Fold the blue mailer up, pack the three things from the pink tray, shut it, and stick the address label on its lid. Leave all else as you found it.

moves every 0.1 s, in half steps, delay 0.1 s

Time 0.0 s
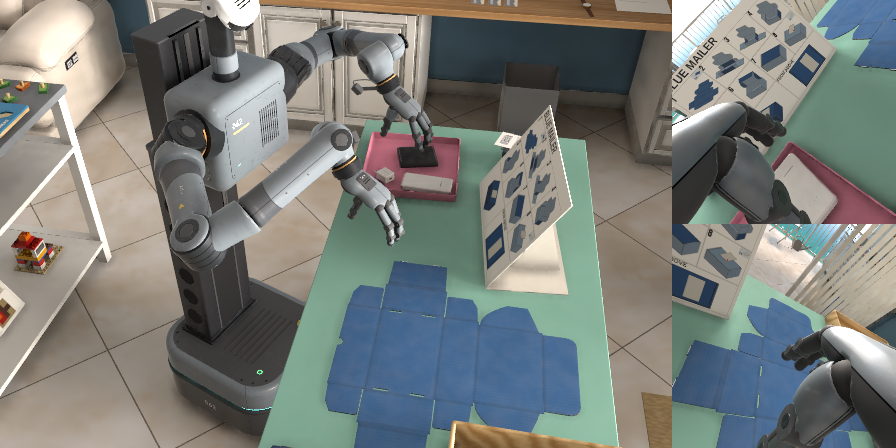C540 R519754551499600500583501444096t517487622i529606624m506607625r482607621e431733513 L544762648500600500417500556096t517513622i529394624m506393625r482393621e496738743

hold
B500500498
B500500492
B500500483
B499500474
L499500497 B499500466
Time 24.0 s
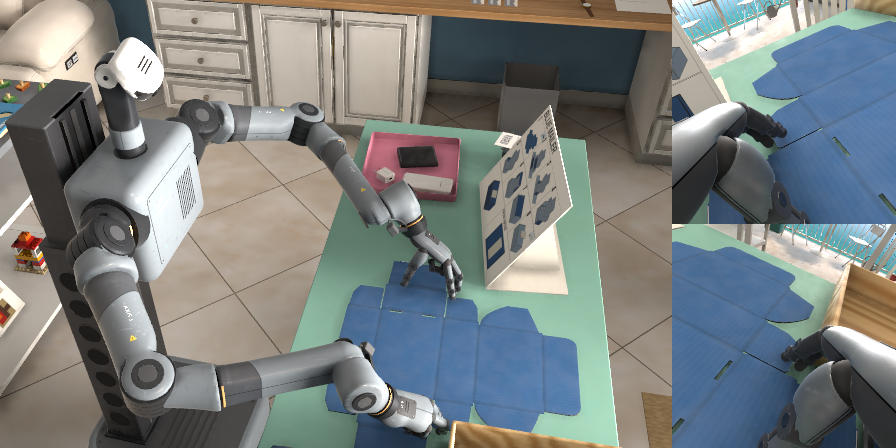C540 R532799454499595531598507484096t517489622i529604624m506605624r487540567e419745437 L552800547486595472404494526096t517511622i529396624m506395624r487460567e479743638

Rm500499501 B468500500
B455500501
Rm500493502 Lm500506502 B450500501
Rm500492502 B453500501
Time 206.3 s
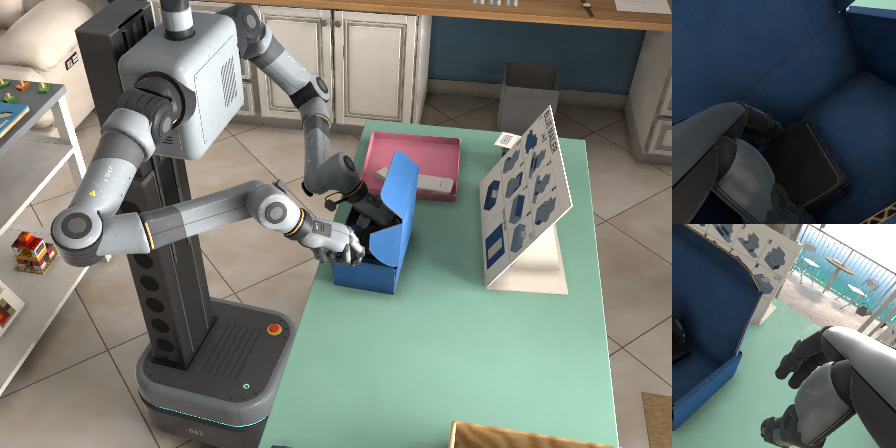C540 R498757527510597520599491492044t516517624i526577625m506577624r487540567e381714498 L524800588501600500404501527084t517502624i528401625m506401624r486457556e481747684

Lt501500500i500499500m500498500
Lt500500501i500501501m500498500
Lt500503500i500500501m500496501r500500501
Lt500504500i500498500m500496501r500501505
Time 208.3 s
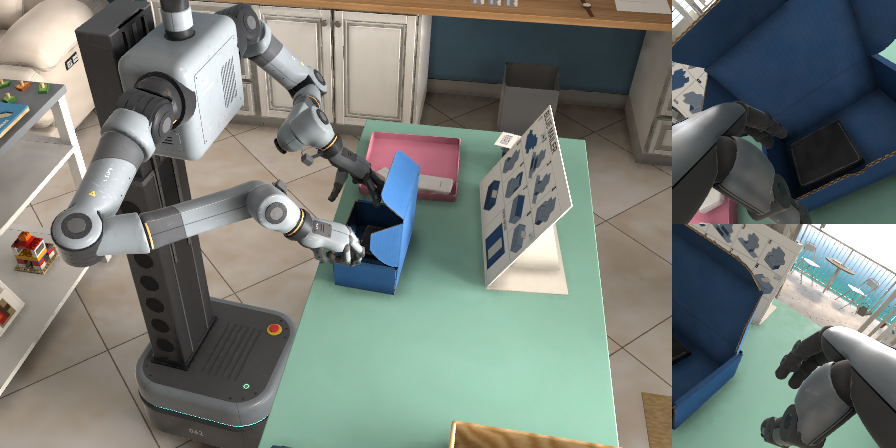C540 R498757527510597520599491492044t516517624i526577625m506577624r487540567e381714498 L509773601501600499401501512096t517510622i529397624m506396624r487460567e478745693

L526506603502466501500e462486566
L537508600502464501500e466482559
L543508599502464501500
L546508596502462501500
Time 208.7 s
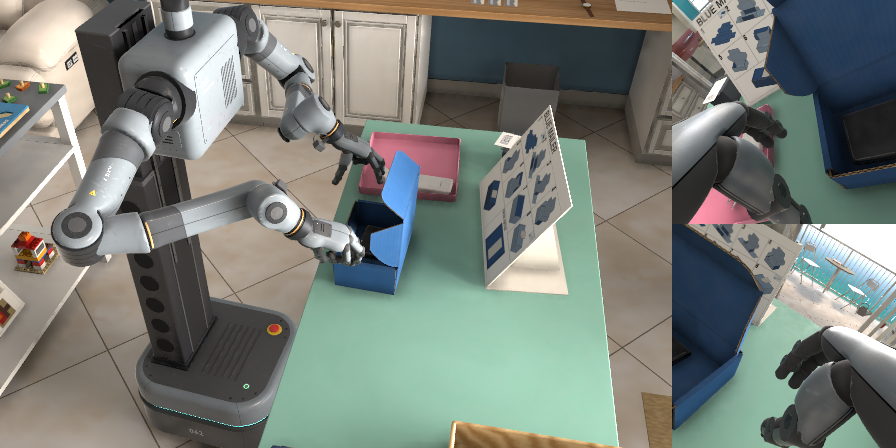C540 R498757527510597520599491492044t516517624i526577625m506577624r487540567e381714498 L513774623500600500401500487096t517510622i529397624m506396624r487460567e470743707

L550506594500462500500
L551508592500462500500e479484530
L553508593503460499500e486484527
L554508592503460499500e489488519
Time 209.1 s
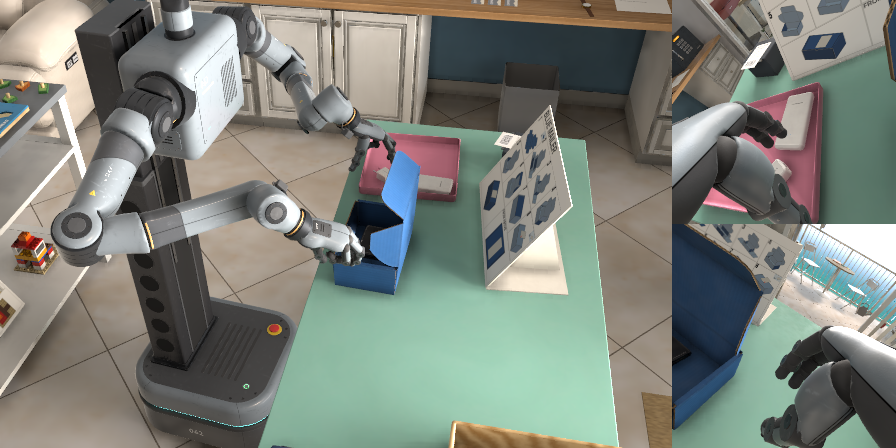C540 R498757527510597520599491492044t516517624i526577625m506577624r487540567e381714498 L524775643500600499409499460096t517510622i529397624m506396624r487460567e464739716

L550508587500464500500e489492514
L531504557500476500500e495496509
L511500521
L502498501
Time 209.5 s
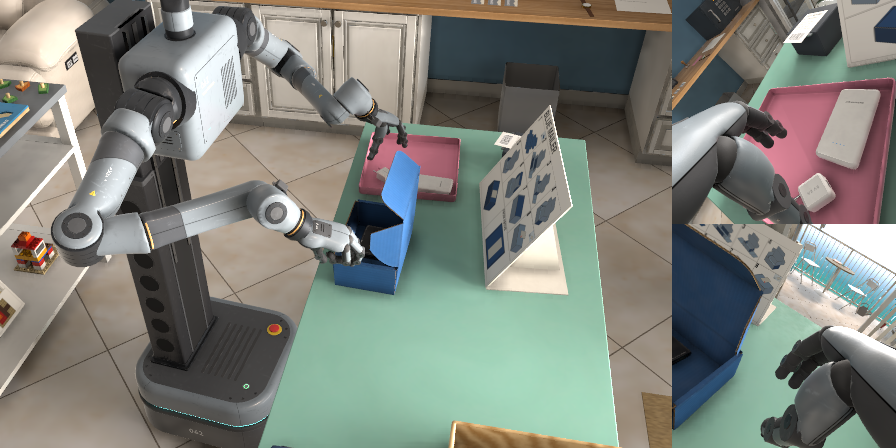C540 R498757527510597520599491492044t516517624i526577625m506577624r487540567e381714498 L534777660499600499421499438096t517510623i529397624m506396624r487460567e462737719

hold
hold
hold
L501520503t500494501i499508501m500506500
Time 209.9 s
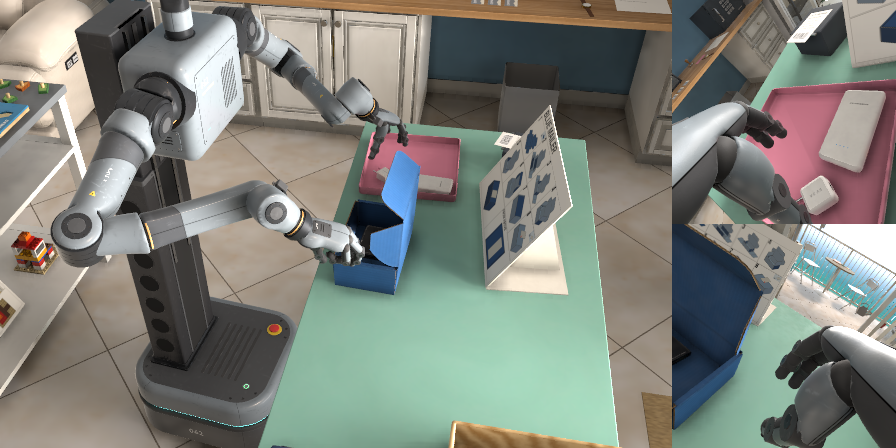C540 R498757527510597520599491492044t516517624i526577625m506577624r487540567e381714498 L534777661500600500422500438096t517510623i529397624m506396624r487460567e462737719

L501540503t500489501i499514501m500511500
L501548503500498500500t499489501i499514501m500513501
L499548502i499511500m500513500
L498548503t500497499i500504500m500511500
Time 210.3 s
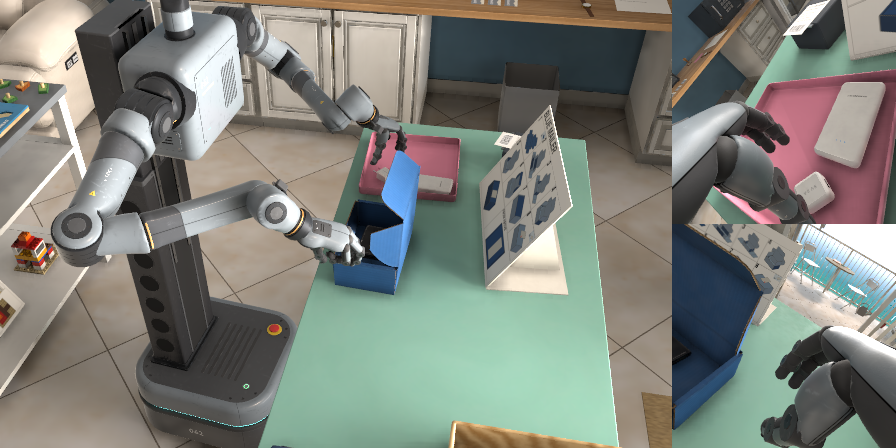C540 R498757527510597520599491492044t516517624i526577625m506577624r487540567e381714498 L534782661500600500422500438081t517503624i528408625m506404624r487460567e461739718

L500548504t500496499i500504500m500505500
L501548503t500492499i500504500m500504500e495504497
L500544500t500499500i500501500m500502500e498504496
L501538498t500490500i500507500m500508499r500500498e498504496
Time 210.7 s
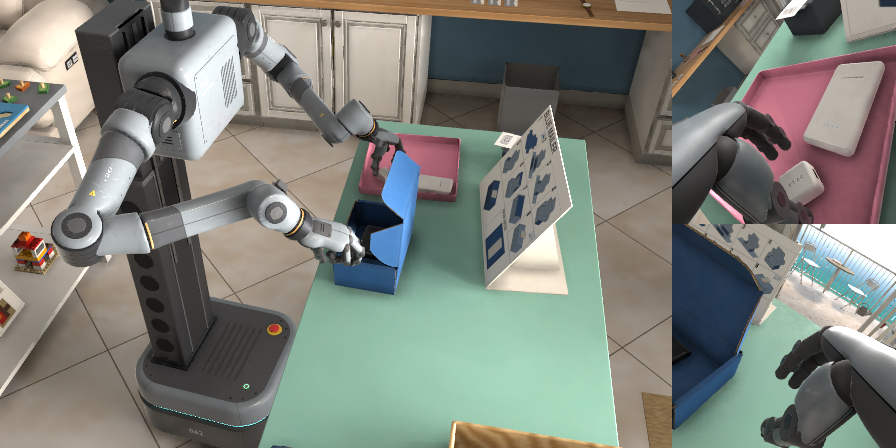C540 R498757527510597520599491492044t516517624i526577625m506577624r487540567e381714498 L534794662500600500422500437061t517494624i527416625m506416625r487460567e459740718

L500530500t500498500i500501500m500501500r500501500
L500516500r500500501
Lt500500499m500497500r500500501
Li500498500m500497501
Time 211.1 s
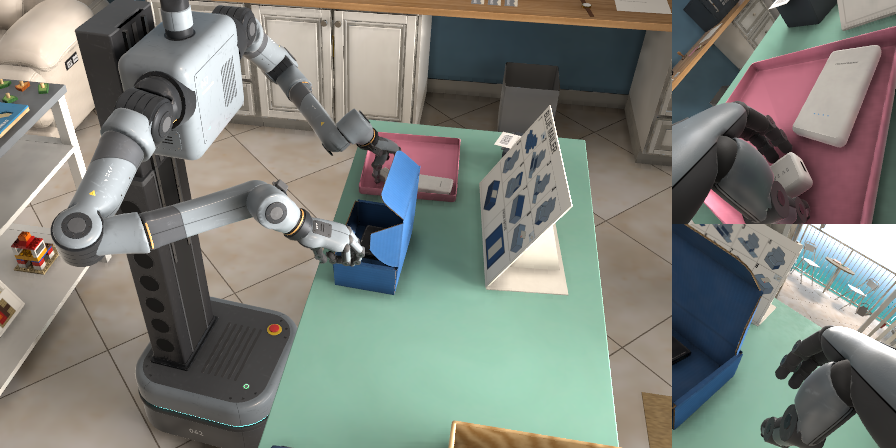C540 R498757527510597520599491492044t516517624i526577625m506577624r487540567e381714498 L534800662500600500422500437052t517489624i527420625m506420624r487460567e459741717

Li500498500
Lt500497500i500502500m500502501
Lt500492501i499509500m500508501
Lt500488500i499512500m500512500
Lt500489500i499512500m500512500
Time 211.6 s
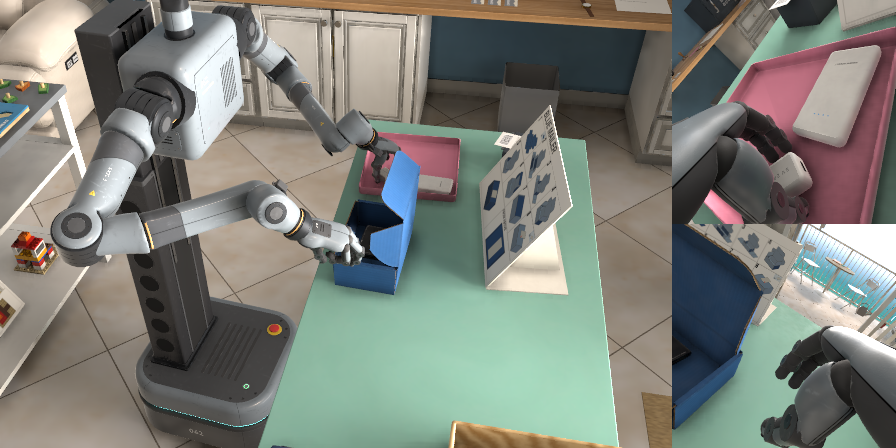C540 R498757527510597520599491492044t516517624i526577625m506577624r487540567e381714498 L534800662500600501422501437047t517485624i526422625m506421625r487460567e459741717

Lt500489500i499508500m500511500
L499504502t500500499i500501500m500500499
Lt501488497i500506498m500504498r500500498
Lt502477493i499511496m500510495r500500497
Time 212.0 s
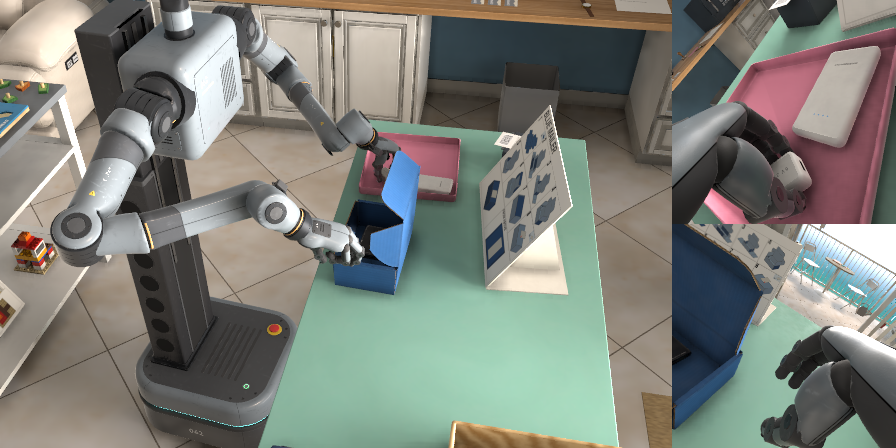C540 R498757527510597520599491492044t516517624i526577625m506577624r487540567e381714498 L534800662500600500422500437033t517480624i526430625m506431625r487460567e459741717

Lt503469490i499516495m500514494r500500497
Lt503471491m500514495r500500497
Lt503470491i499517496m500515495r500500497
Lr500500497
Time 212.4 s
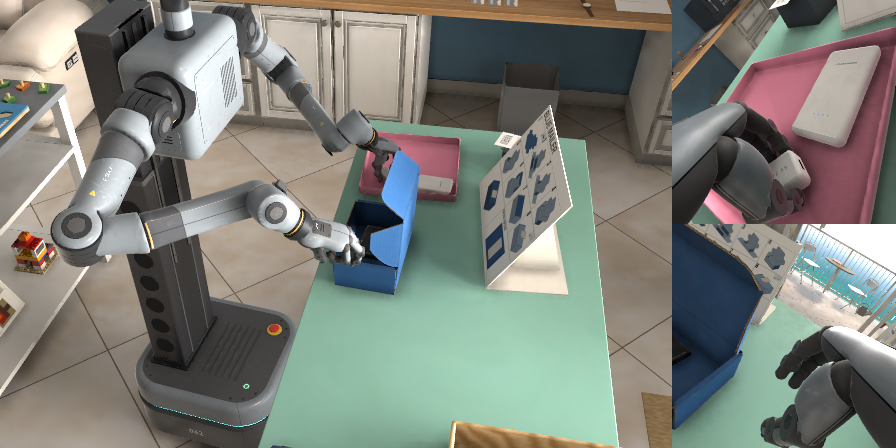C540 R498757527510597520599491492044t516517624i526577625m506577624r487540567e381714498 L534800662500600500422500437030t516477623i526431624m506431624r487460563e458741717

Lr500500497
L497496501
L497460501t504470490i499516495r500499497
L499418497
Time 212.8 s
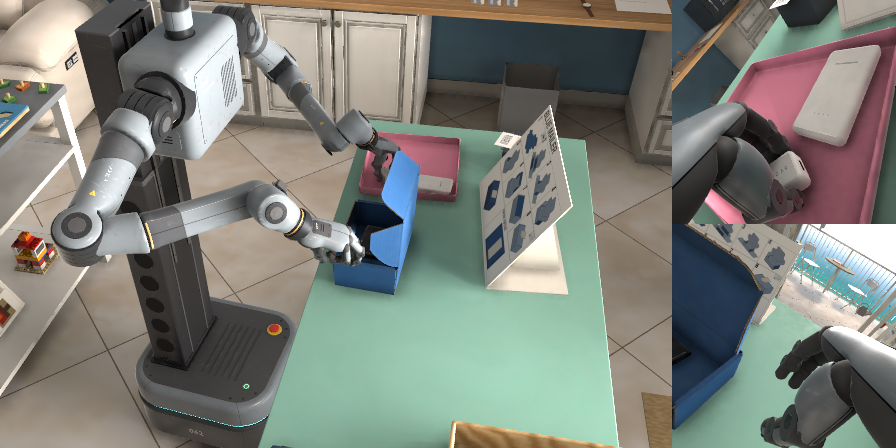C540 R498757527510597520599491492044t516517624i526577625m506577624r487540567e381714498 L533799662500600500422500437030t516478623i525431625m506431624r487460559e458741717

L493402484500506500500e515482509
L484410465500514500500r500499499e521486504
L474436439502522501500e524498491
L465462420502530501500e524508480
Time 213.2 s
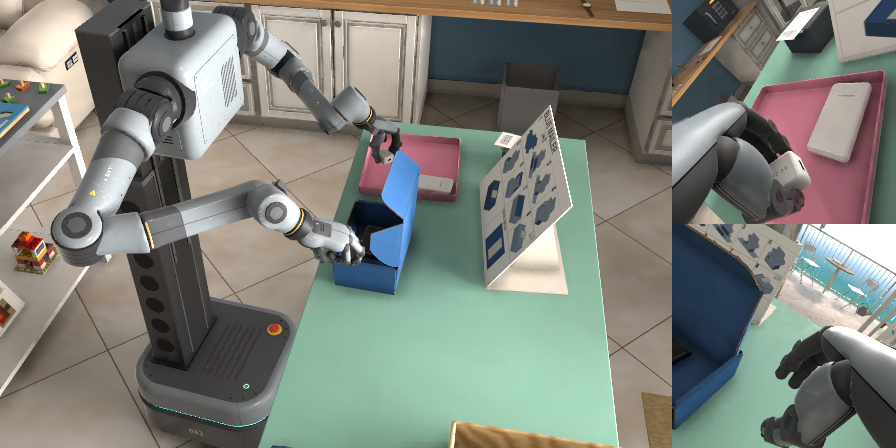C540 R498757527510597520599491492044t516517624i526577625m506577624r487540567e381714498 L532781658501600500419500441030t516478623i525431625m506431624r487459557e461738718

L460476408500534500500e527512472
L460482405500534500500e529514468
L460486405500534500500e530516462
L461486406500534500500e531516458
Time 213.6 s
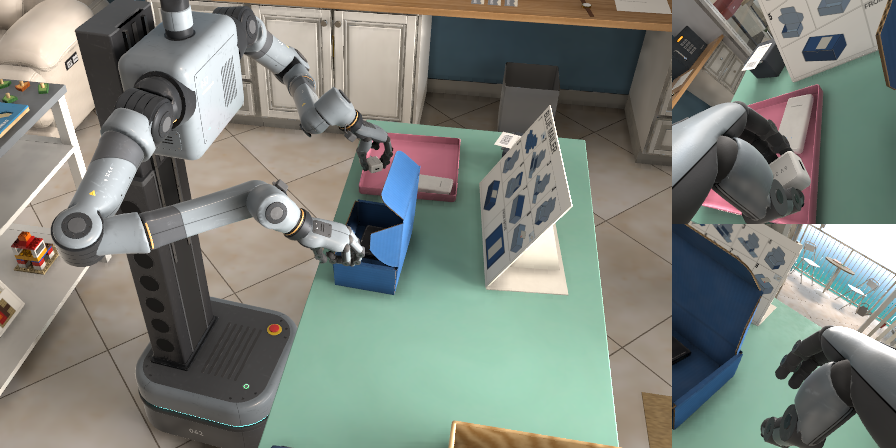C540 R498757527510597520599491492044t516517624i526577625m506577624r487540567e381714498 L523775637501600501407501464030t516478623i525431625m506431624r487458557e467740713

L467490405499534502500e532516452
L471494402499534502500e533514445
L475500400499532502500e534514441
L475500400497532501500e533512438
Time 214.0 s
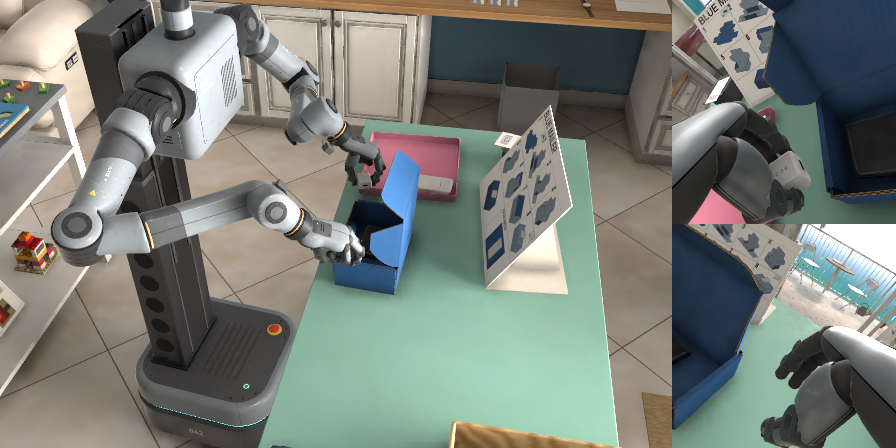C540 R498757527510597520599491492044t516517624i526577625m506577624r487540567e381714498 L516773616500600501401500489030t516478623i525431625m506431624r487458557e474744702

L477502399498532499500e531508437
L479502400498532499500e529504433
L482504400499530502500e527502432
L487506398499528502500e525500429
